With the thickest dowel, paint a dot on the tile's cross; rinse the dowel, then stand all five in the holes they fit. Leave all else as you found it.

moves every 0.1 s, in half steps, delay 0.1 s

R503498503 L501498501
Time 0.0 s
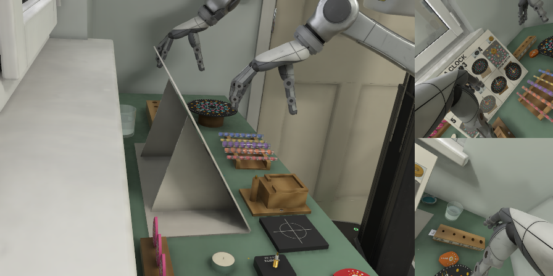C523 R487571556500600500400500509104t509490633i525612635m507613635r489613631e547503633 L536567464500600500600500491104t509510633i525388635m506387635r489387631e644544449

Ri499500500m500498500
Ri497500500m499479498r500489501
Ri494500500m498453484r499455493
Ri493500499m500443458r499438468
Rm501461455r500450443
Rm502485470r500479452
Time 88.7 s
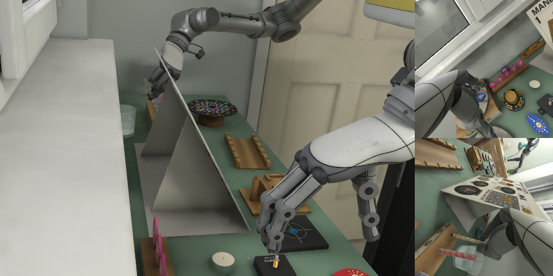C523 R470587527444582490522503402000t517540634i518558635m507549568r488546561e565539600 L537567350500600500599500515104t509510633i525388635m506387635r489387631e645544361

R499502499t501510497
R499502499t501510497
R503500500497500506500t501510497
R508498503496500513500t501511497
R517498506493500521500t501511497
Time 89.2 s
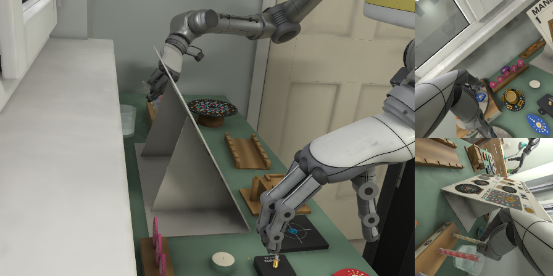C523 R469588526443581489522502402000t517539634i518558635m507549568r488546561e565540599 L537567350500600500599500515104t509510633i525388635m506387635r489387631e645544361

R525498509490500527500t501511497
R527498510490500530500t501510497
R530502510490500533500t501510496
R530504510490500533500t501510496
R527504510490500530500t501510497e555506507
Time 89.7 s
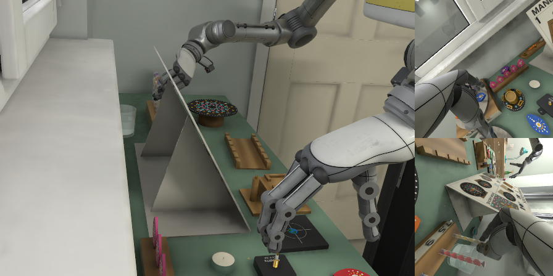C523 R474587528425564483522500402000t517540634i518558635m507549568r488546561e580543602 L537567350500600500599500515104t509510633i525388635m506387635r489387631e645544361

R517502506493500518500t501510497
Rt500509498i501492497
Rt500505499i501496499
Rt500504499i501497499m500499502r501500501
R501500501t500504499r501499502
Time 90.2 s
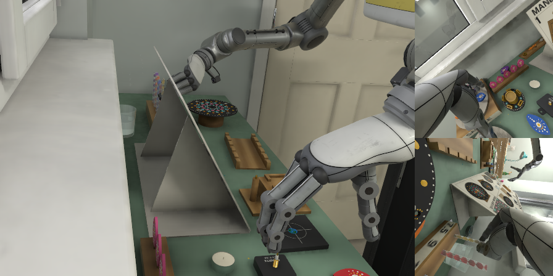C523 R477587529417552480522498402000t517539634i518558635m507549568r488546561e588544603 L537567350500600500599500515104t509510633i525388635m506387635r489387631e645544361

R501508501t500504499m500499503r500499503
R503518500t500504499
R503524500
R501524501t500503499i500497499
R501518501t500501500i500499500
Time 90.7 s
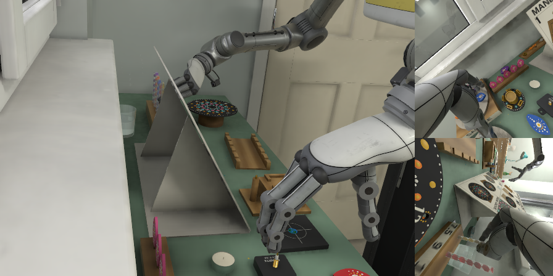C523 R477591529417552480522498402000t517539634i518559635m507547572r489545564e587544603 L537567350500600500599500515104t509510633i525388635m506387635r489387631e645544361

R501512501t500499500i500501500
hold
Rt500499500i500501500m500500499
Rt500499500i500501500
Rt500497500i500503500
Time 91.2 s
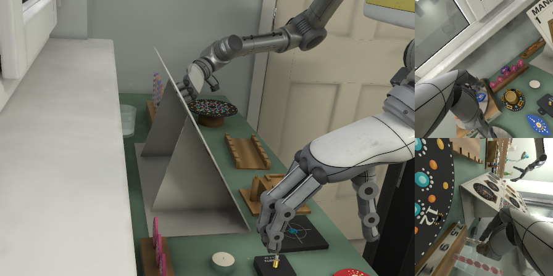C523 R477594529417552480522498402000t516537634i518560636m507548571r489545564e587544603 L537567350500600500599500515104t509510633i525388635m506387635r489387631e645544361

Ri500504500m500500501
R506498500t500499500i499504500m500501504r500499504
R517496503m500500504r500499505
R530492507t500499500i499503500m499501504r500499505
R541486510t499495500i499506500m499500502r500499504
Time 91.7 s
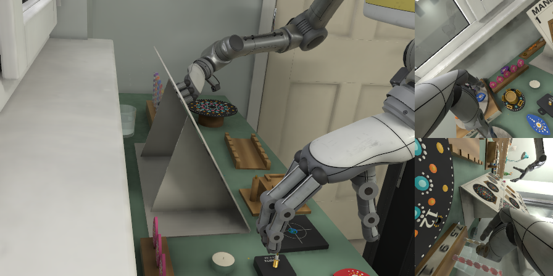C523 R479594529417552480522498402005t516535634i517565636m507548574r489544567e588544603 L537567350500600500599500515104t509510633i525388635m506387635r489387631e645544361

R549474510t499492500i499509500m500500502
R555462513t498490500i499510500m500500502e555488516
R555452513t498490500i499511500m500500502
R551444511i500507500m500500502
R542446509
